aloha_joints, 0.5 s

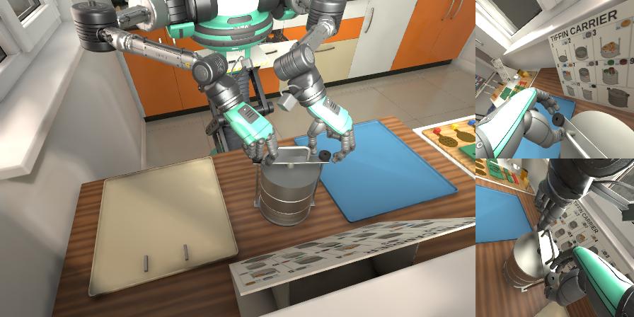R joints 105 49 -104 94 86 -46 16, 593 -148 207, 1 0 -100, 84 54 1, 34, tips 15 22 125, 23 72 126, 6 72 126, -9 40 66, -21 39 59. L joints 94 -4 -87 46 50 -93 93, 650 1 207, -1 -1 -100, -71 -70 1, 34, tips 15 -22 124, 24 -71 125, 7 -71 125, -10 -40 66, -21 -39 59. Torso joints 254. Base. Camera 987 -325 624, -68 22 -70, 35 94 -5
[1.642, -0.068, -1.520, 0.806, 0.865, -1.623, 1.627, 0.36, 0.015, -0.022, 0.124, 0.024, -0.071, 0.125, 0.007, -0.071, 0.125, -0.010, -0.040, 0.066, -0.021, -0.039, 0.059, 1.840, 0.852, -1.807, 1.635, 1.497, -0.810, 0.274, 0.36, 0.015, 0.022, 0.125, 0.023, 0.072, 0.126, 0.006, 0.072, 0.126, -0.009, 0.040, 0.066, -0.021, 0.039, 0.059, 0.254, 0.000, 0.000, 0.000]

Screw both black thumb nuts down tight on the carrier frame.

[1.640, -0.061, -1.520, 0.815, 0.864, -1.614, 1.615, 0.22, 0.015, -0.030, 0.125, 0.024, -0.064, 0.125, 0.007, -0.063, 0.125, -0.010, -0.040, 0.066, -0.021, -0.039, 0.059, 1.839, 0.852, -1.806, 1.631, 1.494, -0.811, 0.293, 0.21, 0.015, 0.027, 0.125, 0.023, 0.060, 0.126, 0.006, 0.062, 0.126, -0.009, 0.040, 0.066, -0.021, 0.039, 0.059, 0.254, 0.000, 0.000, 0.000]
